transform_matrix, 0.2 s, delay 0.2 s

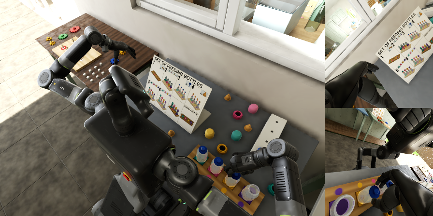R 223 -352 158, 0 1 -100, -64 77 1, 37, tips 15 20 124, 24 72 125, 6 71 125, -10 41 60, -22 40 54. L 329 433 293, 0 -1 -100, -94 34 0, 96, tips 15 12 123, 21 -106 124, 4 -106 125, -13 -107 122, -28 -104 102. Base. Camera -105 -338 974, 38 45 -81, 67 -74 -10
right matrix: -0.767 -0.642 -0.003 0.223 -0.642 0.767 0.008 -0.352 -0.003 0.008 -1.000 0.158; gripper: 0.037; thumb: 0.015 0.020 0.124; index: 0.024 0.072 0.125; middle: 0.006 0.071 0.125; ring: -0.010 0.041 0.060; little: -0.022 0.040 0.054
left matrix: -0.338 -0.941 0.003 0.329 -0.941 0.338 -0.005 0.433 0.004 -0.004 -1.000 0.293; gripper: 0.096; thumb: 0.015 0.012 0.123; index: 0.021 -0.106 0.124; middle: 0.004 -0.106 0.125; ring: -0.013 -0.107 0.122; little: -0.028 -0.104 0.102
base: 0.000 0.000 0.000

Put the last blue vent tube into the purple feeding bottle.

right matrix: -0.768 -0.641 -0.001 0.291 -0.641 0.768 -0.001 -0.365 0.001 0.000 -1.000 0.177; gripper: 0.036; thumb: 0.015 0.021 0.124; middle: 0.006 0.072 0.125; ring: -0.010 0.041 0.064; little: -0.021 0.040 0.058
left matrix: -0.338 -0.941 0.003 0.329 -0.941 0.338 -0.006 0.433 0.004 -0.005 -1.000 0.293
